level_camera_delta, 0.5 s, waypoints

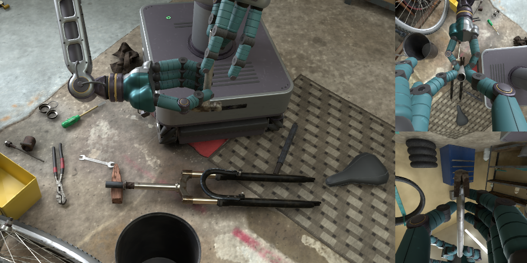R 78 886 917, 100 0 6, -6 0 100, 17, tips 0 -25 231, 37 21 234, 0 20 234, -37 19 234. L 93 688 913, -34 94 -3, -10 0 99, 16, tips 0 24 231, 37 -124 232, 0 -21 234, -37 -124 232. Camera 1402, 5 76 65, 100 -7 0

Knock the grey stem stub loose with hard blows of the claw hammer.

R500500500500500500485t500518493i500490496m500491497r500491497 L500500500500500500517t500512500i500483491m500488501r500483492
